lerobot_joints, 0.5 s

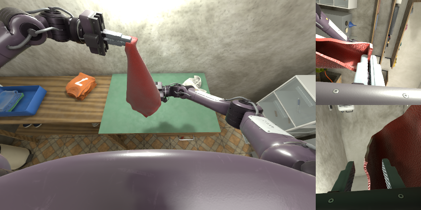R joints 50 18 -84 53 -11 62 43, 527 93 298, -8 99 7, -100 -8 0, 46. L joints 80 67 -71 104 -30 57 -15, 487 98 627, -9 -98 -17, 4 -17 98, 3. Torso joints 919. Base. Head 0 60. Camera 124 2 853, 50 0 -87, 0 -100 0
{"right_j1.pos": 50.2, "right_j2.pos": 18.3, "right_j3.pos": -84.4, "right_j4.pos": 52.5, "right_j5.pos": -11.1, "right_j6.pos": 61.6, "right_j7.pos": 42.8, "right_grip.pos": 42, "left_j1.pos": 80.0, "left_j2.pos": 66.9, "left_j3.pos": -71.4, "left_j4.pos": 103.9, "left_j5.pos": -30.5, "left_j6.pos": 56.6, "left_j7.pos": -15.1, "left_grip.pos": 2, "t1.pos": 919.5, "forward.pos": 0.0, "left.pos": 0.0, "turn_left.pos": 0.0, "pan.pos": -0.1, "tilt.pos": 60.1}

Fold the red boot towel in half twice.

{"right_j1.pos": 50.2, "right_j2.pos": 18.2, "right_j3.pos": -84.3, "right_j4.pos": 52.6, "right_j5.pos": -11.2, "right_j6.pos": 61.3, "right_j7.pos": 42.8, "right_grip.pos": 42, "left_j1.pos": 80.1, "left_j2.pos": 66.8, "left_j3.pos": -71.5, "left_j4.pos": 103.9, "left_j5.pos": -30.6, "left_j6.pos": 56.5, "left_j7.pos": -15.2, "left_grip.pos": 0, "t1.pos": 919.5, "forward.pos": 0.0, "left.pos": 0.0, "turn_left.pos": 0.0, "pan.pos": 0.0, "tilt.pos": 60.0}
